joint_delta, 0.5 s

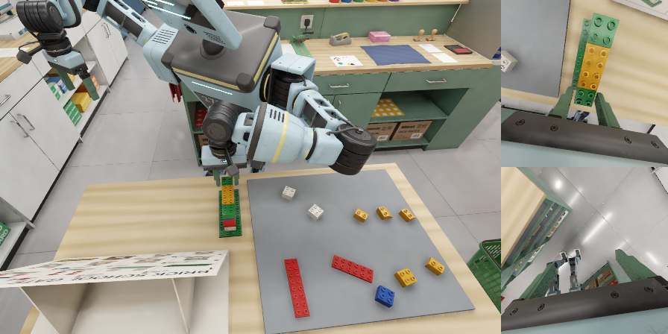R joints 13 132 37 108 131 -87 38, 434 -313 220, 0 0 -100, 0 -100 0, 110. L joints 127 52 -79 121 -80 101 105, 433 223 87, 0 0 -100, 56 -83 -1, 41. Torso joints 334. Base. Camera 789 495 625, -60 -33 -73, -49 87 0

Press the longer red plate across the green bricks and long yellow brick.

R500501500500500500500500 L566524491441543534429500 B500500500
